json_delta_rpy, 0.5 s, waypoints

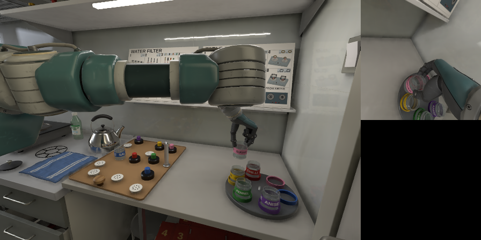R 538 -537 1021, -1 0 -100, 57 -82 -1, 42, tips 15 17 124, 24 73 126, 7 74 125, -10 43 56, -22 42 51. Base. Camera -174 -502 1303, 92 29 -27, 31 -95 0

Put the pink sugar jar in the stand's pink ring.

{"arm": {"position": {"x": -20.8, "y": -117.7, "z": -13.1}, "rotation": {"roll": -0.2, "pitch": -0.1, "yaw": -0.1}, "grip": 0.28, "thumb": {"thumb_x": 1.5, "thumb_y": 18.8, "thumb_z": -3.9}, "index": {"index_x": -1.3, "index_y": -9.0, "index_z": -1.6}, "middle": {"middle_x": -0.2, "middle_y": -9.1, "middle_z": -2.9}, "ring": {"ring_x": -0.2, "ring_y": -0.1, "ring_z": -0.2}, "little": {"little_x": 0.5, "little_y": -0.4, "little_z": 0.3}}, "base": {"forward": 0.0, "left": -0.1, "turn_left": 0.0}}
